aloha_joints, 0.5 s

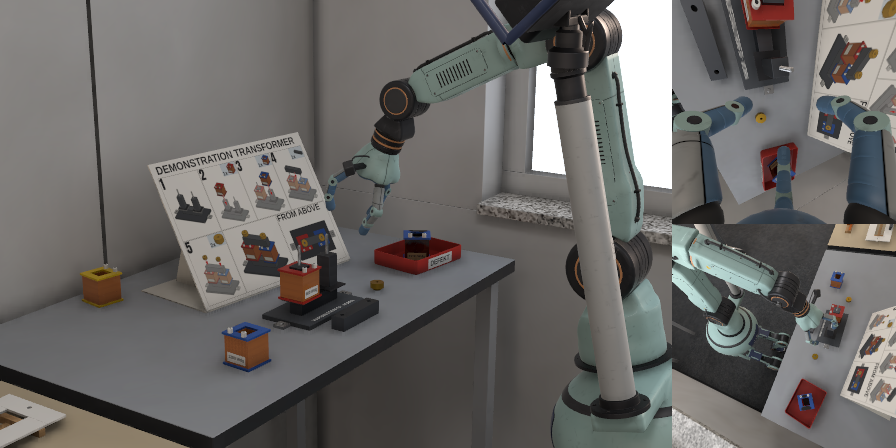R joints 2 -8 113 2 39 37, 458 -12 172, 40 0 -92, 70 -65 31, 82, tips 0 -48 146, 43 25 146, -43 24 147. Torso joints 110. Base. Camera -474 1721 717, 47 -84 -28, -87 -49 -1
[0.038, -0.141, 1.970, 0.037, 0.683, 0.645, 0.57, 0.000, -0.048, 0.146, 0.043, 0.025, 0.146, -0.043, 0.024, 0.147, 0.110, 0.000, 0.000, 0.000]

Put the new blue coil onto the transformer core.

[-0.271, -0.085, 1.884, -0.148, 0.756, 0.864, 0.57, 0.000, -0.048, 0.146, 0.042, 0.025, 0.147, -0.042, 0.024, 0.147, 0.110, 0.000, 0.000, 0.000]
